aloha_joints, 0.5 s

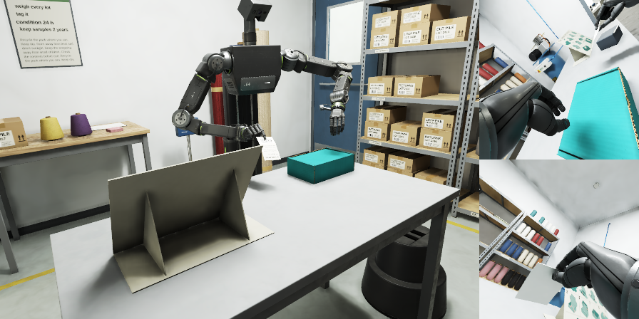R joints -5 39 -51 116 -88 -60 116, 438 -142 989, 89 8 -44, 45 -15 88, 0, tips 12 39 103, 14 45 105, 5 38 53, -9 36 47, -19 36 43. L joints 47 72 -79 118 48 -17 18, 456 201 972, 21 -20 -96, -70 66 -29, 13, tips 13 -27 104, 17 -52 105, 4 -52 105, -11 -53 102, -23 -54 92. Torso joints 844. Base. Camera 1536 -723 1281, -88 37 -29, 40 91 -5
[0.815, 1.261, -1.372, 2.053, 0.839, -0.292, 0.316, 0.16, 0.013, -0.027, 0.104, 0.017, -0.052, 0.105, 0.004, -0.052, 0.105, -0.011, -0.053, 0.102, -0.023, -0.054, 0.092, -0.081, 0.677, -0.890, 2.019, -1.533, -1.043, 2.027, 0.00, 0.012, 0.039, 0.103, 0.014, 0.045, 0.105, 0.005, 0.038, 0.053, -0.009, 0.036, 0.047, -0.019, 0.036, 0.043, 0.844, 0.000, 0.000, 0.000]

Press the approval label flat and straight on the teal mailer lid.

[0.970, 1.196, -1.497, 1.974, 1.105, -0.320, 0.061, 0.16, 0.013, -0.027, 0.105, 0.017, -0.052, 0.105, 0.004, -0.053, 0.105, -0.011, -0.052, 0.102, -0.023, -0.054, 0.092, 0.013, 0.350, -1.009, 1.836, -1.626, -1.034, 1.973, 0.01, 0.017, 0.056, 0.095, 0.017, 0.026, 0.094, 0.005, 0.038, 0.052, -0.009, 0.036, 0.046, -0.018, 0.036, 0.043, 0.844, 0.000, 0.000, 0.000]
